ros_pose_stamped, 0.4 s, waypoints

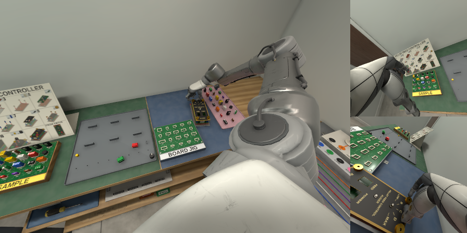R 549 -570 57, 0 -1 -100, 60 80 0, 14, tips 16 29 122, 18 72 124, 7 47 80, -11 44 71. L 580 344 418, 0 0 -100, -100 0 0, 104, tips 9 10 133, 25 -112 135, 6 -113 135, -11 -113 131. Base. Head -39 48. Camera 116 -51 643, 51 -42 -75, -63 -77 0
right_pose: {position: {x: 0.5488, y: -0.5700, z: 0.0572}, orientation: {x: 0.313, y: 0.950, z: -0.003, w: 0.002}}
right_gripper: {position: 0.0139}
right_thumb: {thumb_x: 0.0162, thumb_y: 0.0295, thumb_z: 0.1220}
right_index: {index_x: 0.0178, index_y: 0.0723, index_z: 0.1238}
right_middle: {middle_x: 0.0069, middle_y: 0.0469, middle_z: 0.0801}
right_ring: {ring_x: -0.0107, ring_y: 0.0438, ring_z: 0.0709}
left_pose: {position: {x: 0.5795, y: 0.3438, z: 0.4175}, orientation: {x: 0.707, y: -0.707, z: -0.001, w: 0.001}}
left_gripper: {position: 0.1037}
left_thumb: {thumb_x: 0.0088, thumb_y: 0.0099, thumb_z: 0.1331}
left_index: {index_x: 0.0249, index_y: -0.1125, index_z: 0.1348}
left_middle: {middle_x: 0.0065, middle_y: -0.1126, middle_z: 0.1353}
left_ring: {ring_x: -0.0114, ring_y: -0.1133, ring_z: 0.1313}
base: {forward: 0.0000, left: 0.0000, turn_left: 0.000}
head: {pan: -0.686, tilt: 0.844}

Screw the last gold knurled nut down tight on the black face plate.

right_pose: {position: {x: 0.5516, y: -0.5698, z: 0.0572}, orientation: {x: -0.128, y: 0.992, z: 0.000, w: -0.004}}
right_gripper: {position: 0.0144}
right_thumb: {thumb_x: 0.0159, thumb_y: 0.0288, thumb_z: 0.1213}
right_index: {index_x: 0.0178, index_y: 0.0722, index_z: 0.1238}
right_middle: {middle_x: 0.0069, middle_y: 0.0471, middle_z: 0.0794}
right_ring: {ring_x: -0.0108, ring_y: 0.0438, ring_z: 0.0710}
left_pose: {position: {x: 0.5797, y: 0.3445, z: 0.4174}, orientation: {x: 0.707, y: -0.707, z: 0.000, w: 0.001}}
base: {forward: 0.0000, left: -0.0004, turn_left: 0.000}
head: {pan: -0.684, tilt: 0.844}
